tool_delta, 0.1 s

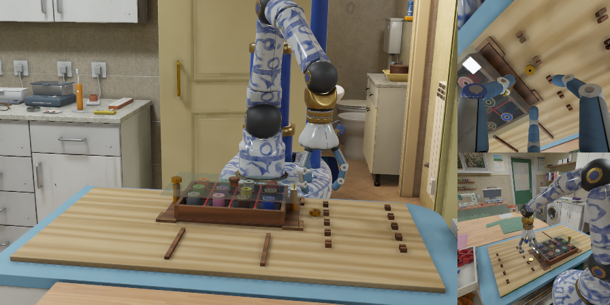R 211 402 1267, 0 100 1, 28 1 -96, 70, tips 0 -43 147, 37 21 146, -37 22 146. Base. Camera 501, 0 25 97, 100 -1 0

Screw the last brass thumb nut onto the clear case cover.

R506503528500501497501t500500500i500500500m500500500
